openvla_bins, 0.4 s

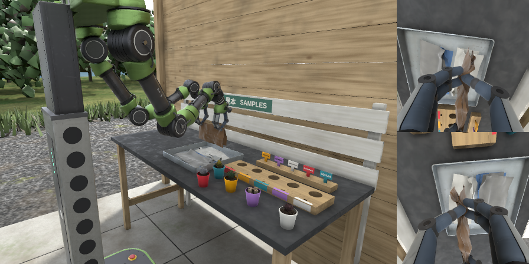R 125 -21 1424, 0 97 26, -79 16 -59, 0, tips 0 -4 140, 12 8 144, -12 8 144. L 17 -54 1558, 1 97 24, 79 -16 59, 0, tips 0 6 141, 12 -8 144, -12 -7 144. Base. Camera 1320, -1 -97 -25

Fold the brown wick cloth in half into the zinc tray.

127 128 129 128 128 128 0 128 128 128 128 128 128 128 128 128 127 128 129 128 128 128 1 128 128 128 128 128 128 128 128 128 128 129 128
